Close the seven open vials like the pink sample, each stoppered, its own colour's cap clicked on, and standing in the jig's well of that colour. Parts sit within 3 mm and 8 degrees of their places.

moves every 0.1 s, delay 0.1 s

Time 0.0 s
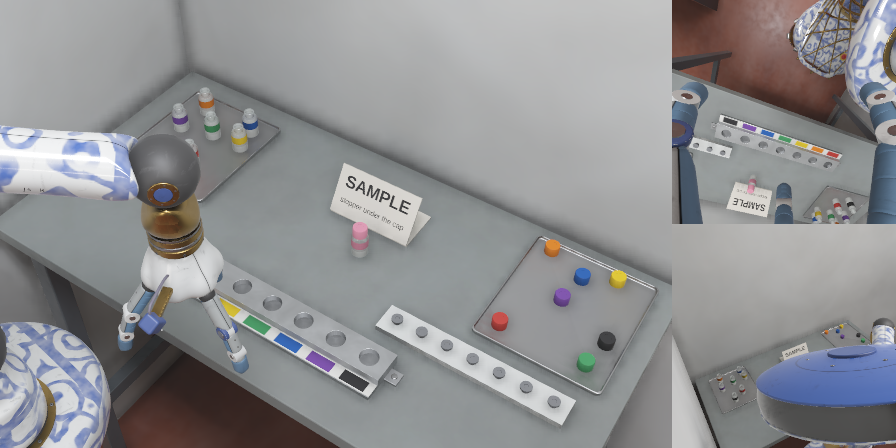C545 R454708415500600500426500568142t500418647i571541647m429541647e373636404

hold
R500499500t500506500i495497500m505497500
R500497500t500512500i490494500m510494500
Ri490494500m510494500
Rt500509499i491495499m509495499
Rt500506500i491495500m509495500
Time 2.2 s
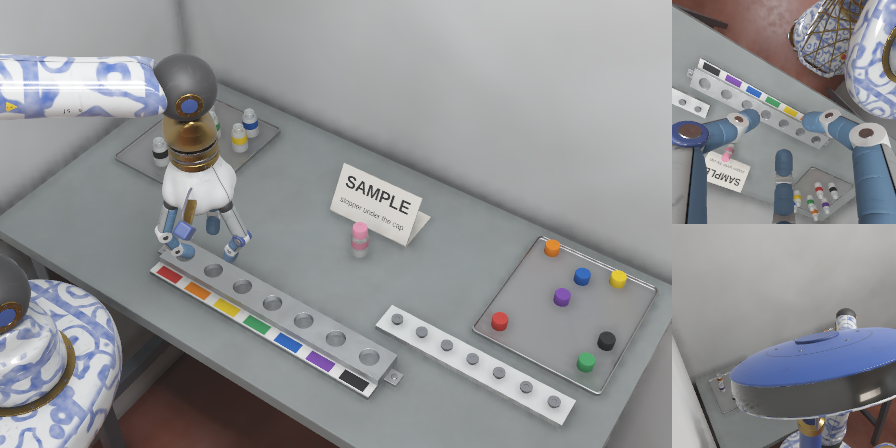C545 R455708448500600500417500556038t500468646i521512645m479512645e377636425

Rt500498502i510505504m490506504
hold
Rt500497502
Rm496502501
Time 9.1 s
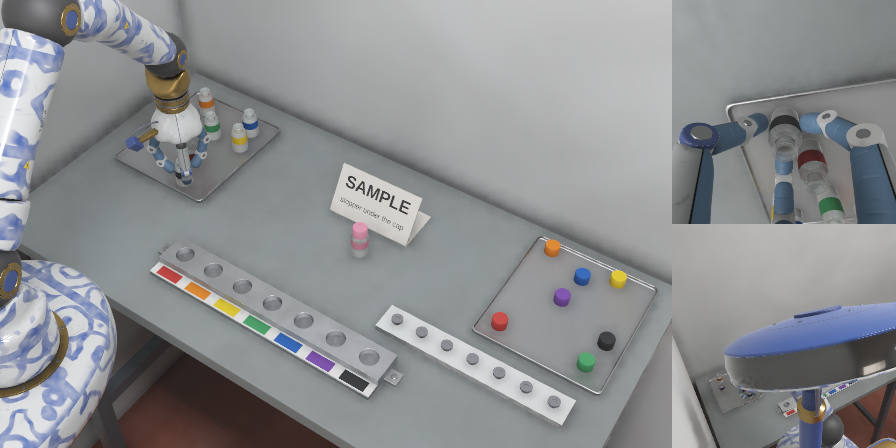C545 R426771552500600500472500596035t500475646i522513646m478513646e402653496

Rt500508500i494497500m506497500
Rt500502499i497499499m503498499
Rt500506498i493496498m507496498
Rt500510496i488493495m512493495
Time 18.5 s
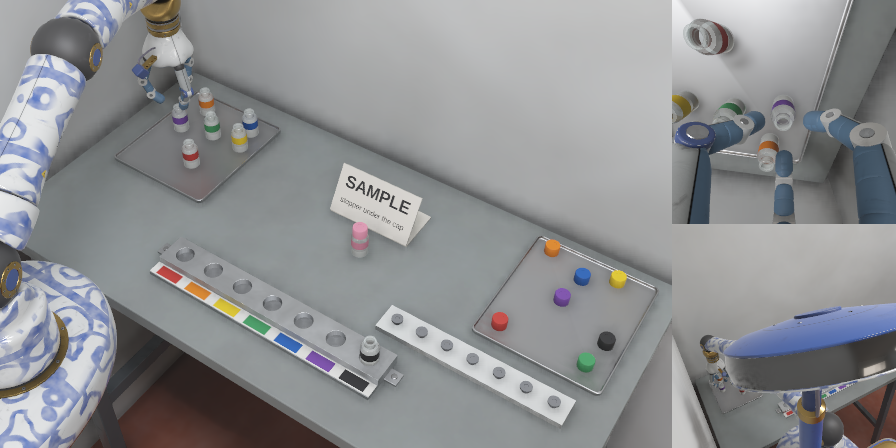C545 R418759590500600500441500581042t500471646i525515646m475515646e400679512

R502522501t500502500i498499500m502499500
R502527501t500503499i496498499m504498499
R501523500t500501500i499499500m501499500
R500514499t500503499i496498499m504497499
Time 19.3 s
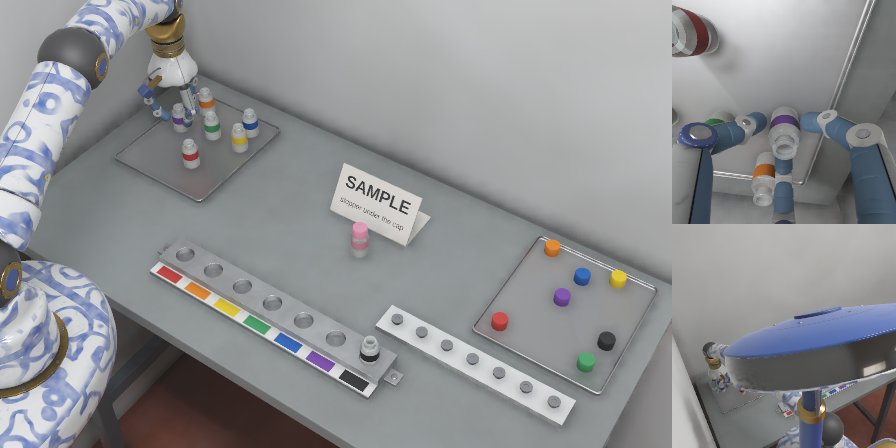C545 R419770590500600500441500581037t500473647i523513647m477513647e401684514

Rt500507500i495497500m505497500
Rt500505498i494496497m506496497
Rt500508496i488493494m511494494
Rt500513494i483490491m517491491
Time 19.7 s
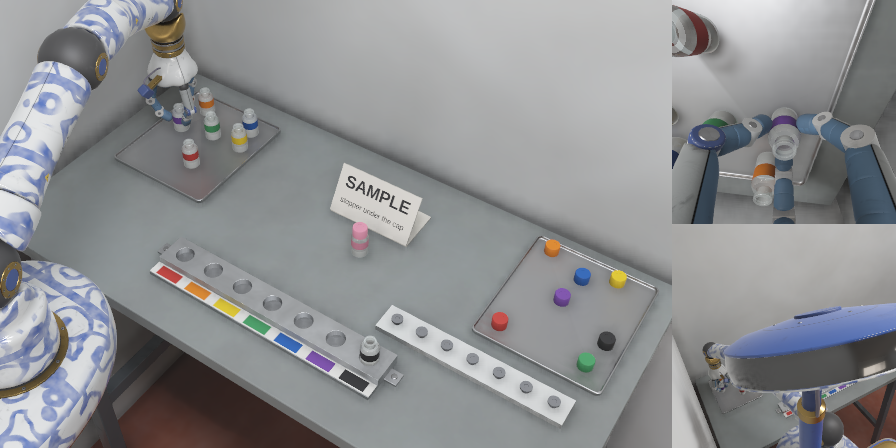C545 R419770590500600500441500581027t500479646i519511646m482510646e401684514

Ri484491492m515492492
Rm515492493
hold
hold
R501488498
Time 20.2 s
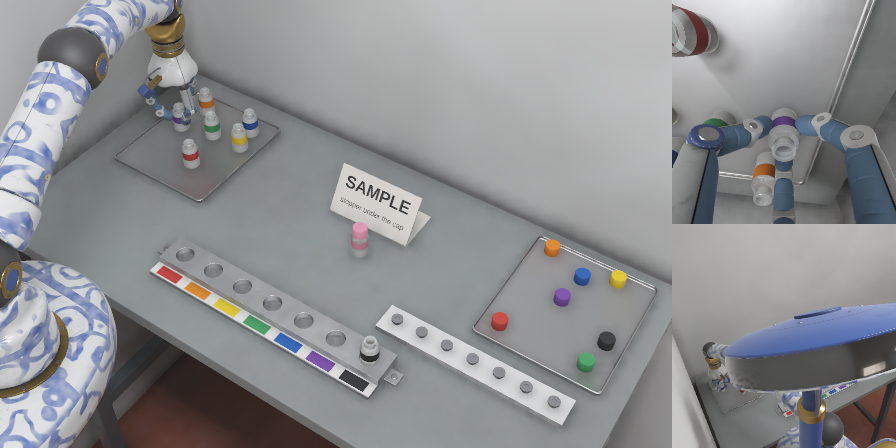C545 R419770590500600500441500581024t500480646i518510646m483510646e401684514

R503476494
R509467483
R516466471
R522473461500501500500
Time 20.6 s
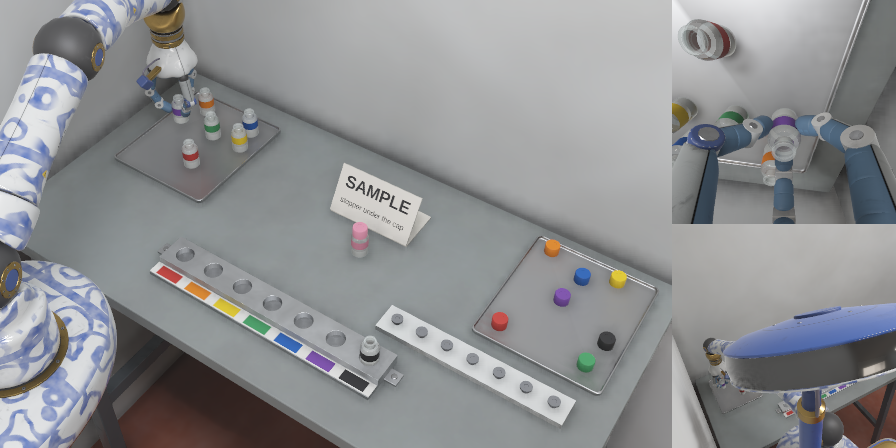C545 R421761587500600500441500581024t500480646i518510646m483510646e402676511

R525483455
R526492452499502500500e507465472
R527497452e507472474
R527499452499502501500e509476475
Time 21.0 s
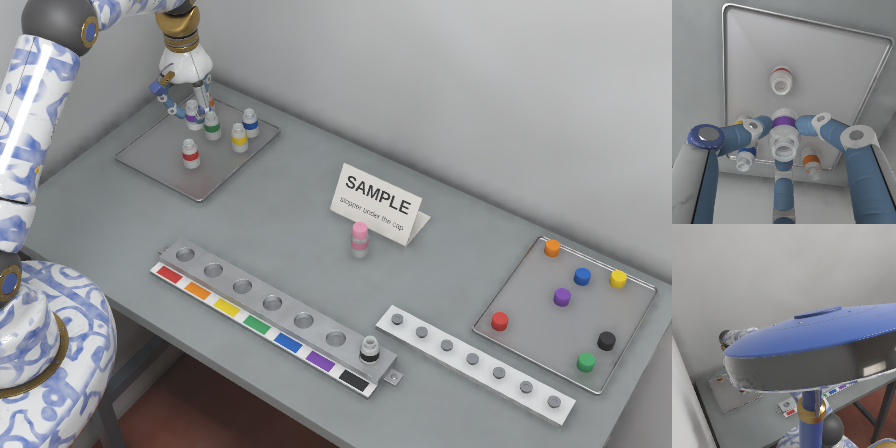C545 R431753569500600501442500582024t500480646i518510646m483510646e406657498

R528501451499502501500e510480475
R527501451499502500500e510482475
R526501452499502500500
R526501452499502500500
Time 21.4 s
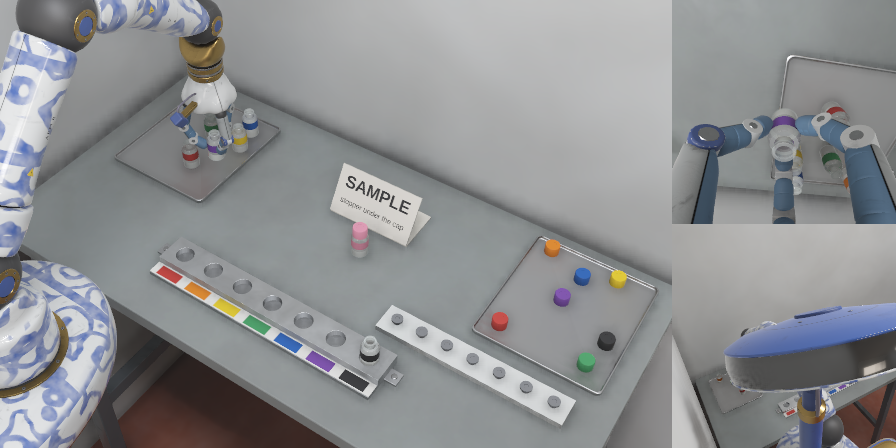C545 R443754548500600501444499583024t500480646i518510646m483510646e410648487

R527501452499502500500
R527501453499502500500i485490493
R527501453499502500500
R526501452499503500500
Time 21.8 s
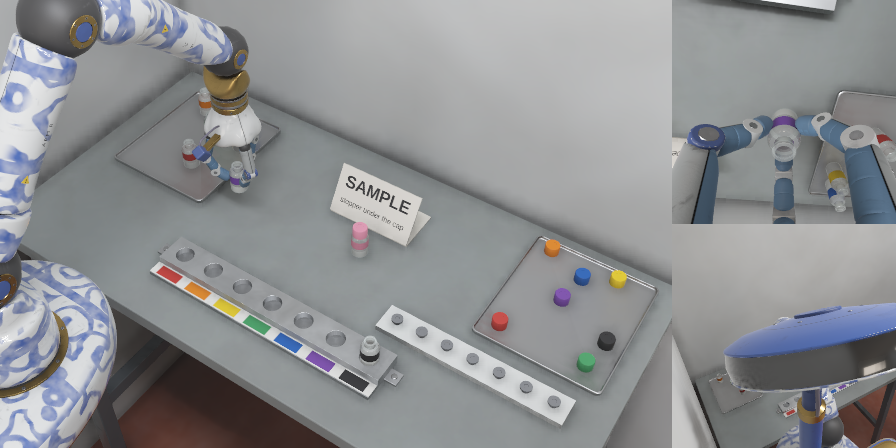C545 R455754528500600501447500585024t500480646i518510646m483510646e414642477

R526501452
R527501453500502500500
R527501453500502500500
R527501452499502500500
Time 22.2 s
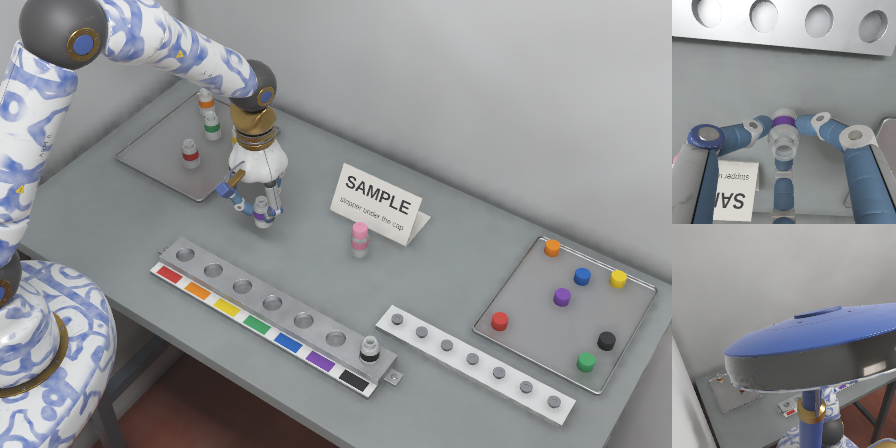C545 R467755508500600501450500586024t500480646i518510646m483510646e419640467

R527501452499502500500
R526502453500502500500
R526502453500502500500
R526502453499502500500
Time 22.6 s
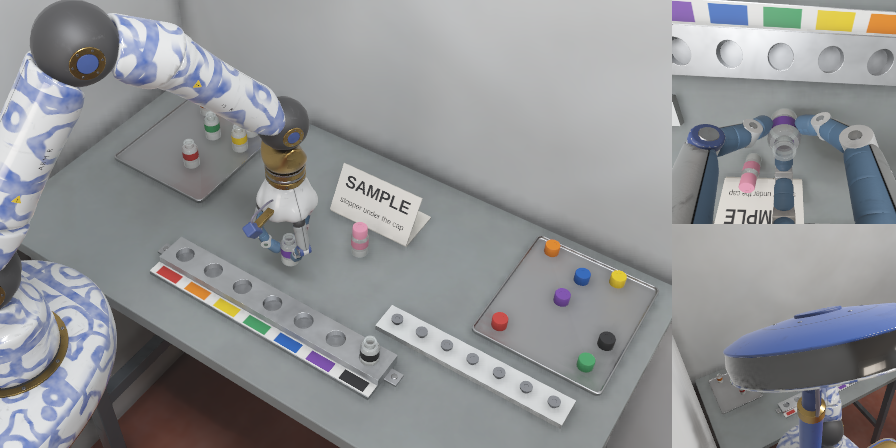C545 R479756487500600501452499588024t500480646i518510646m483510646e424639459

R526503454499502500500
R525506456
R523509459500501499500
R518512470500501499500
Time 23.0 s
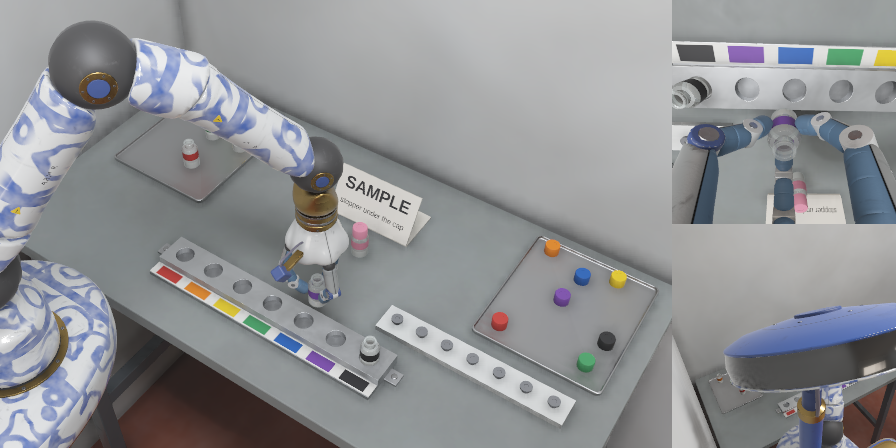C545 R489757470499600500454500589024t500480646i518510646m483510646e431642451

R511514481
R505509491
R501503497
hold
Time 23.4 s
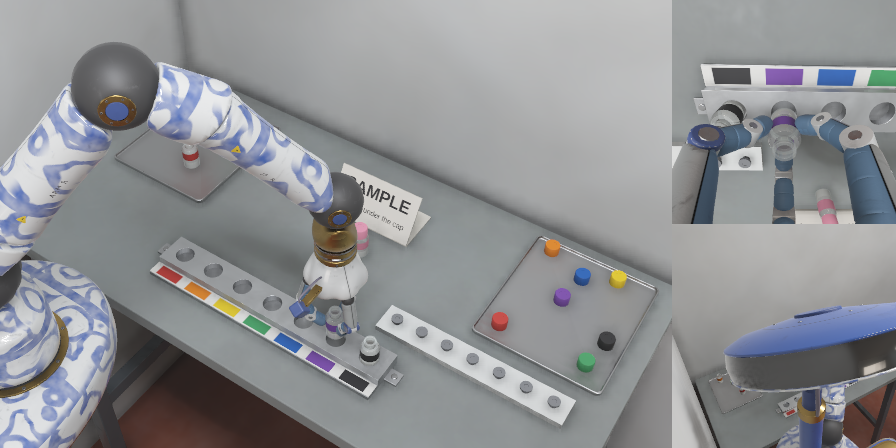C545 R496762458500600500455500589024t500480646i518510646m483510646e436645448

Ri485490491m513491493
hold
hold
R500507501
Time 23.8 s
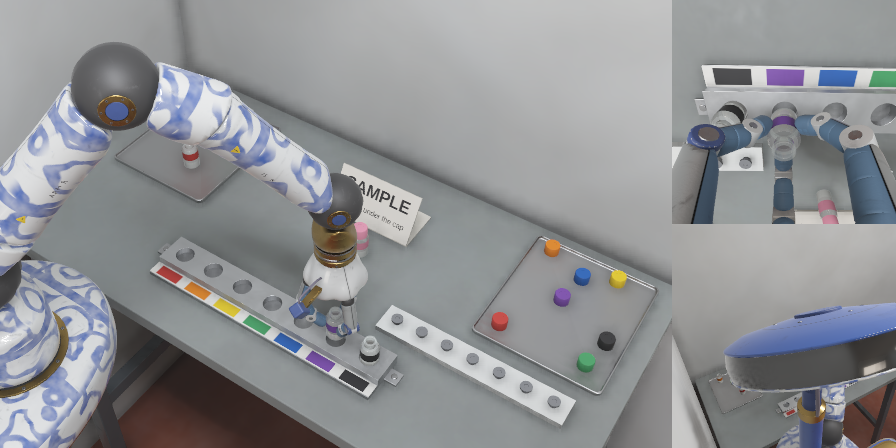C545 R496762458500600500455500589024t500480646i518510646m482509646e436645448

R500515501e507507506
R500516501
R500513500
R500508499
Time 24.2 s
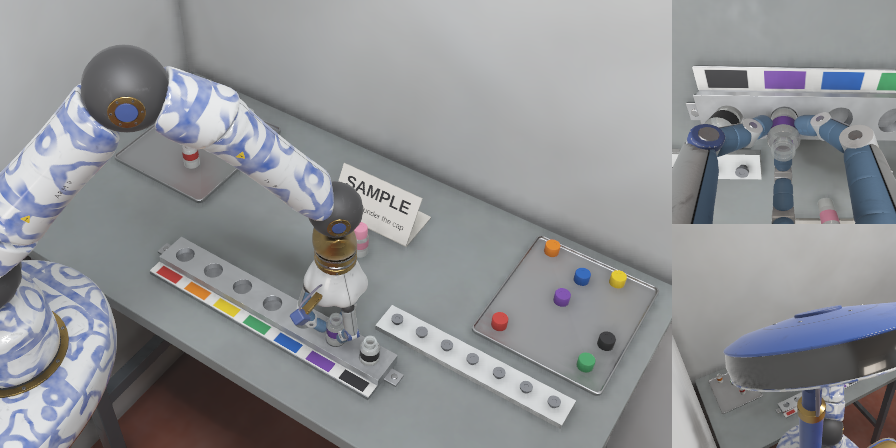C545 R496767458500600500455500589024t500479646i517510646m482509646e438647450

hold
hold
R500500500t500510496i489492495m511494496
Rt500503499i496497499m504498499
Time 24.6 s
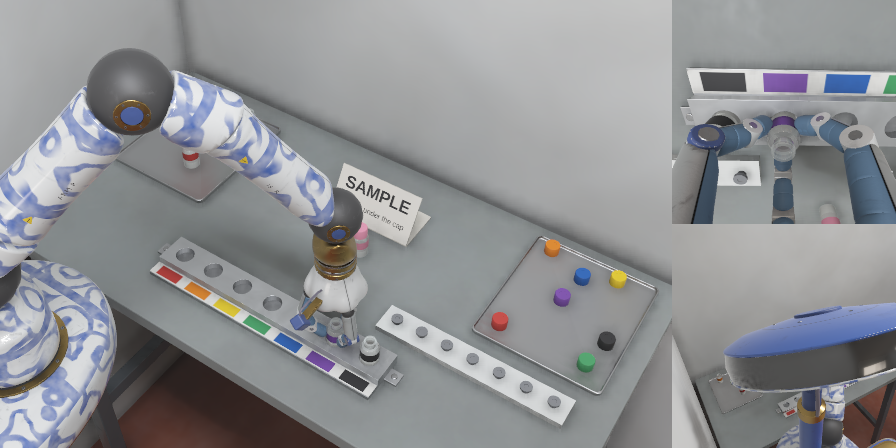C545 R496769458500600500455500589024t500479646i517510646m482509646e439648450

Rt500499500i501500500m499500500
Ri501500500
R500500500t500498499i501501499m498501499
Rt500498500i502501500
Rt500494500i505503500m495503500
R500498500i505503500
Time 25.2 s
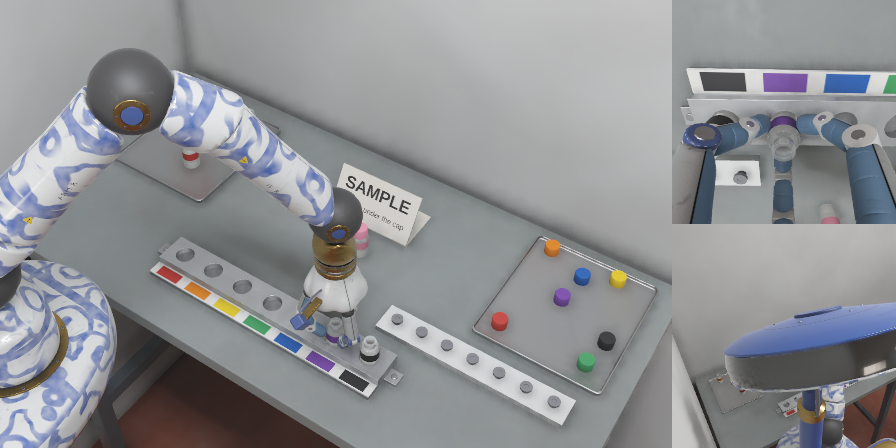C545 R496769458500600500455500589030t500477646i520511646m480510646e439648450

R500488500m496503501
R500476501
R498463506
R495459514m499501500
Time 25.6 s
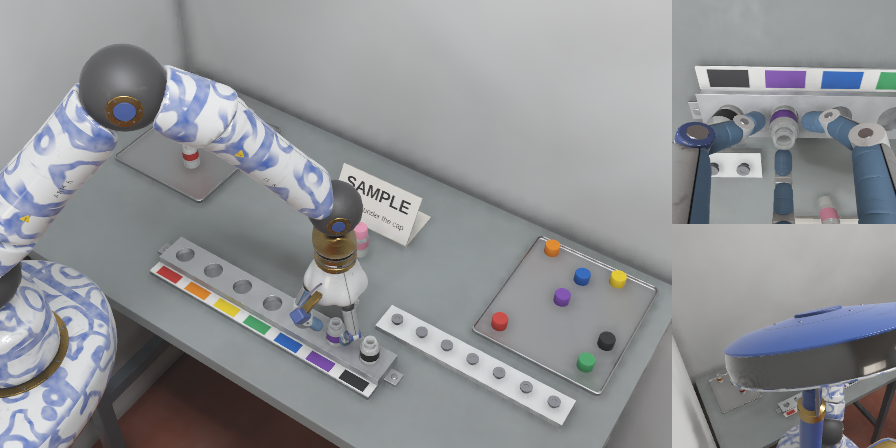C545 R496764458500600500455500589040t500472646i524514646m476513646e436646449

R490471529
R486489543501500500500
R485499551
R484501552
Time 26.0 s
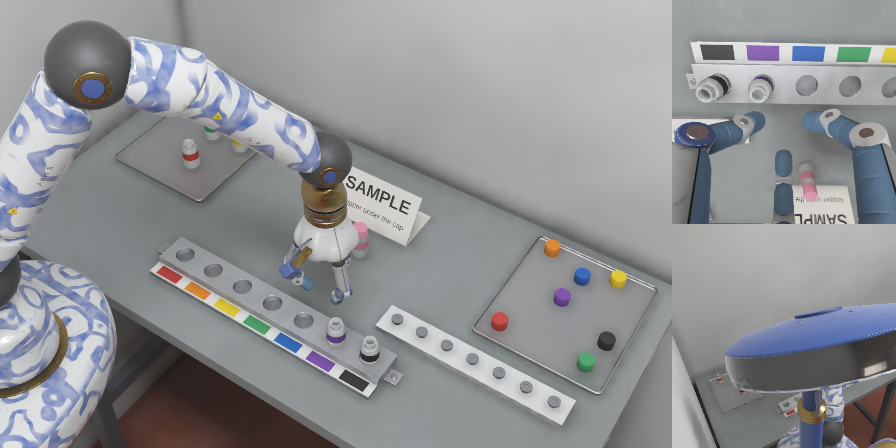C545 R492752470501600501455500589041t500472646i525514646m475514646e429640452

R484502552501500500500
R484502552
R484502551502500500500
R484502551
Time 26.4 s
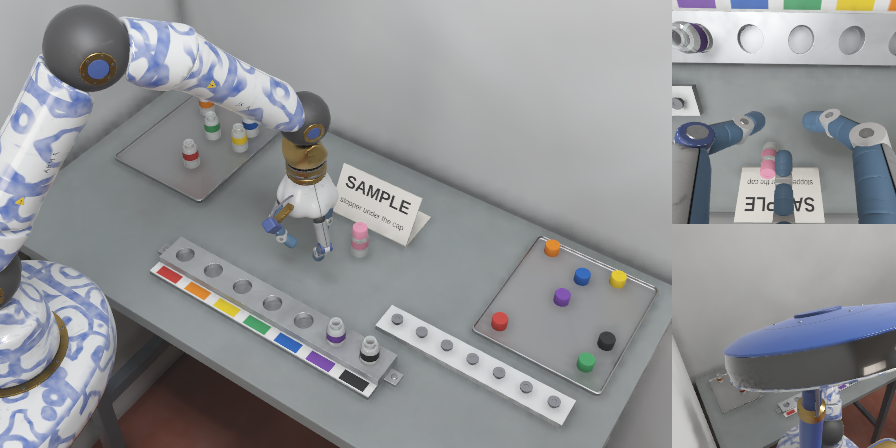C545 R485753492501600501455499589041t500472646i525514646m475514646e426641461

R483501551502500499500
R483501552
R484502551
R485502551502500499500
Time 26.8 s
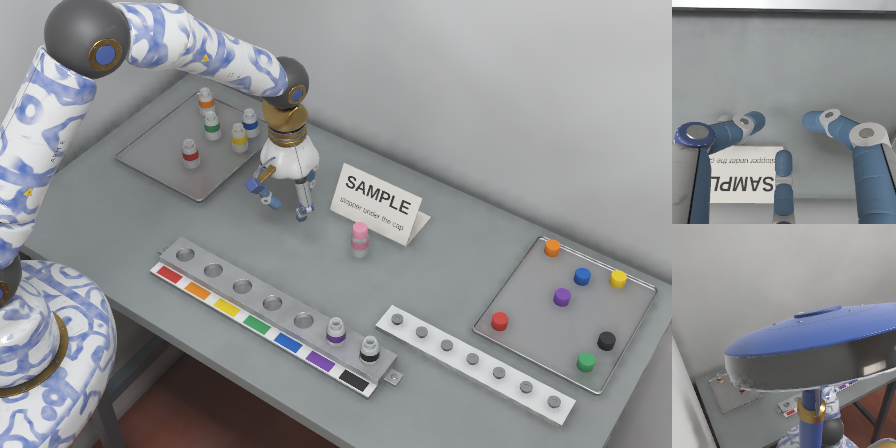C545 R477753515502600503455498589041t500472646i525514646m475514646e424644471

R484502551
R483501551
R484501552502500499500
R485502552
